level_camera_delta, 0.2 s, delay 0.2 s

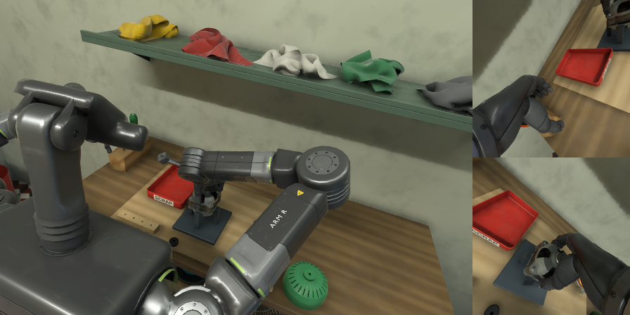R -34 586 633, 0 100 0, 37 0 93, 73, tips 15 3 125, 24 91 126, 6 91 125, -10 41 57, -21 41 52. L -345 546 809, 0 100 0, -83 0 -55, 69, tips 15 -4 124, 21 -89 125, 4 -89 125, -13 -89 122, -27 -91 108. Base. Camera 711, 6 56 83, 99 -11 0

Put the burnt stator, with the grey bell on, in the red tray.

R500487500500500500485t500526498i499488500m500488499r499502499l500501499 L500500500500500500501t500500500i500500500m500500500r500500500l500499500 B500500500
